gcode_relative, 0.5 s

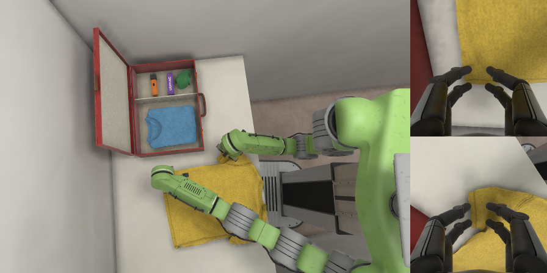R 343 -204 47, 0 0 -100, -79 62 0, 26, tips 19 -21 146, 18 21 147, -18 21 147, -18 -21 147. L 611 -68 57, 4 0 -100, -17 99 0, 25, tips 18 21 147, 18 -20 147, -18 -21 146, -18 21 146. Base. Camera 444 -34 1257, 1 -19 -98, -100 -1 -1

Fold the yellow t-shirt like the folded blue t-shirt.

T1 G91 G1 X0.5 Y0.1 Z-15.1 A0.0 B0.0 C0.0 S25.9
T2 G91 G1 X12.9 Y-10.3 Z-22.5 A0.1 B0.2 C0.0 S24.9
